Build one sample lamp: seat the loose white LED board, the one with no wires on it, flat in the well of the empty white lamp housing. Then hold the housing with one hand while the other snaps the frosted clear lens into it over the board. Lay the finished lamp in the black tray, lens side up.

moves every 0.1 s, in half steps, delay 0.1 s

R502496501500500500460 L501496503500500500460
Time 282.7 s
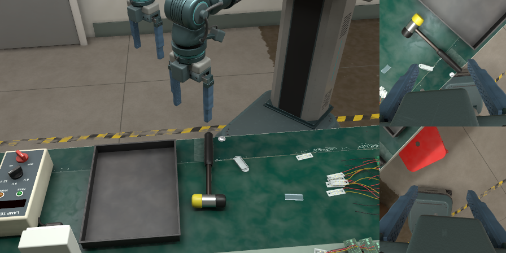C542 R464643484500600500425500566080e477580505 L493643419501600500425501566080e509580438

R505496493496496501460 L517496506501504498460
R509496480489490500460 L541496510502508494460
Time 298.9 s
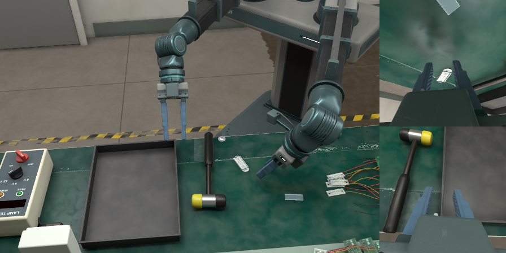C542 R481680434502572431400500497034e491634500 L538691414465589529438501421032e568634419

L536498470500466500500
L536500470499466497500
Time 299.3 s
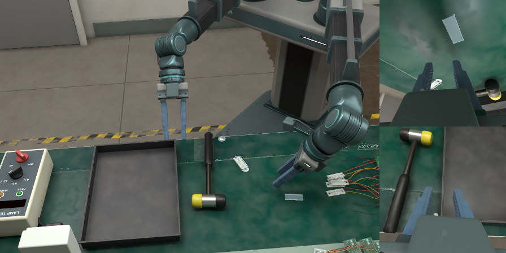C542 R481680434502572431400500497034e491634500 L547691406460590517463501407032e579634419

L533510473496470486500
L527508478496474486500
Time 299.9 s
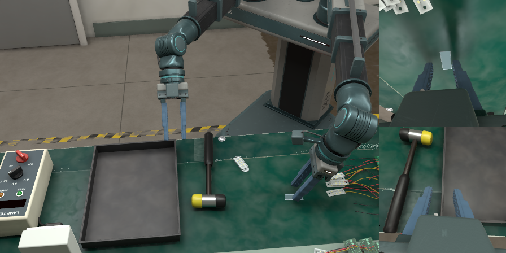C542 R481680434502572431400500497034e491634500 L555694399467594504489501401032e581634420

hold
hold
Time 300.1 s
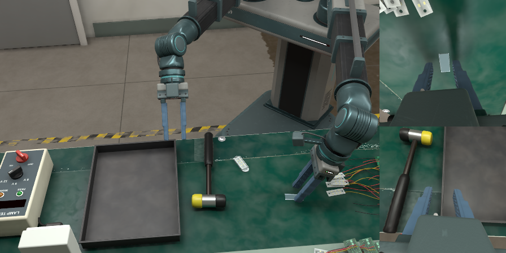C542 R481680434502572431400500497034e491634500 L555694398468595504490500400032e581634420

L499500502499500496500
L499502502499500491500
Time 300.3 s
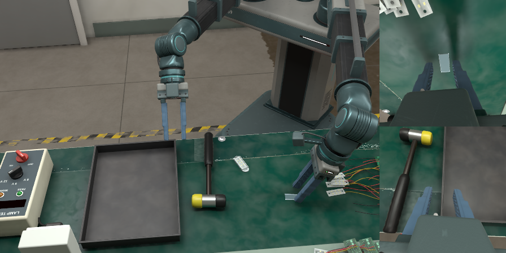C542 R481680434502572431400500497034e491634500 L555694398469595503490500400032e580634420

L498504499498500489500
L498506499498500487500
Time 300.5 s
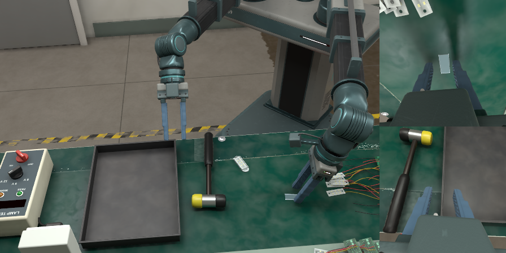C542 R481680434502572431400500497034e491634500 L555695398473596503490500400032e578634421

L498504499499500485500
L500504500498500487500
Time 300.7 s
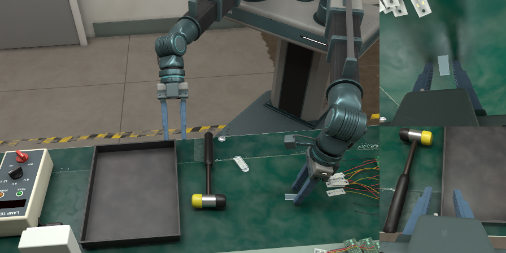C542 R481680434502572431400500497034e491634500 L555696398478598503490500400032e575634420

L500500500499500491500
L500498500499500496500
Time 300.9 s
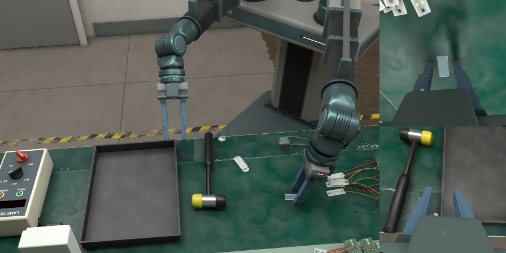C542 R481680434502572431400500497034e491634500 L555696398482598502490500400032e573634420

hold
hold
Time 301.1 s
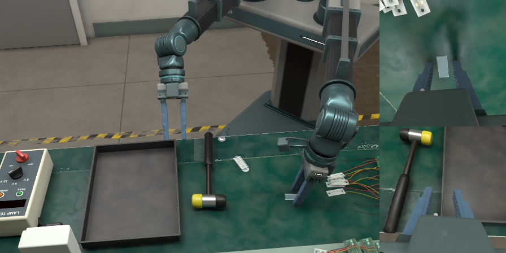C542 R481680434502572431400500497034e491634500 L555696398483598502490501400032e573634420

L501496503500500500481
hold
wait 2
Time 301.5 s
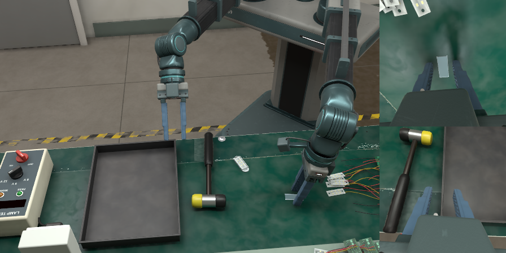C542 R481680434502572431400500497034e491634500 L555696398483598502490501400025e573634420

hold
hold
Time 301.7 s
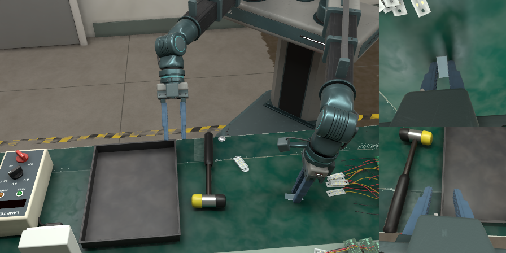C542 R481680434502572431400500497034e491634500 L555696398483598502490501400016e573634420

hold
L499498502500500500496
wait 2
L499494502499500508500
L499490502500500517500
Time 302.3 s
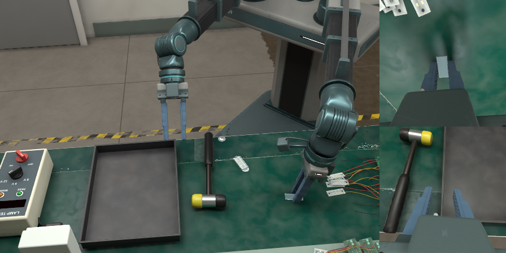C542 R481680434502572431400500497034e491634499 L555696398482598502490501400016e574634420

L498482506504504525500
L492478512505510529500
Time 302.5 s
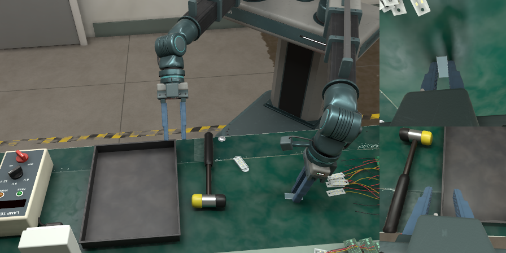C542 R481680434502572431400500497034e491634500 L555695398475597503490500401016e578634420

L481476519505518527500
L474478527505526521500
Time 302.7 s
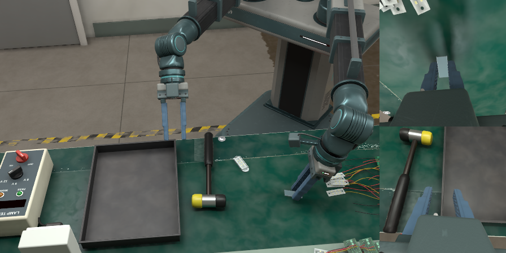C542 R481680434502572431400500497034e491634500 L553693399465593506485501401016e581634419

L468482531503532516500
L465486532502534511500
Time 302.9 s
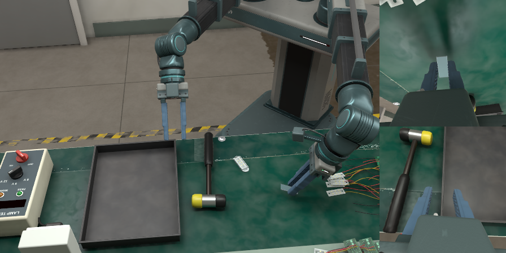C542 R481680434502572431400500497034e491634500 L550692402459591512475501403016e581634419

L465488534502534507500
L465492534502534505500
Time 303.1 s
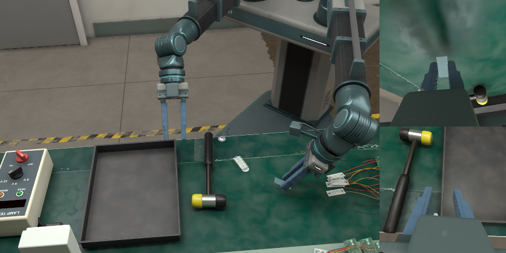C542 R481680434502572431400500497034e491634500 L546691405458589518462501407016e578634418

L465494534501536503500
L465496534500536500500
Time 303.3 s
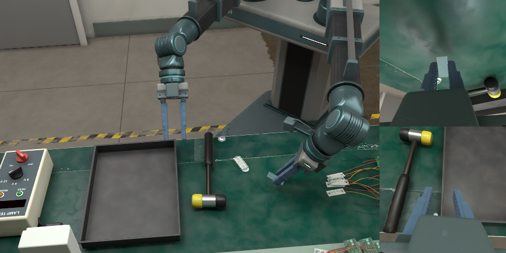C542 R481680434502572431400500497034e491634499 L543690409459588524451501413016e573634418

L464496536500536500500
L464496536500534500500
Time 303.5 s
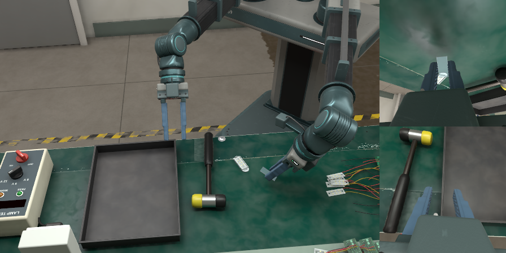C542 R481680434502572431400500497034e491634499 L539690413463588529439501421016e568634418

L467500535498534499500
L467502533494534498500
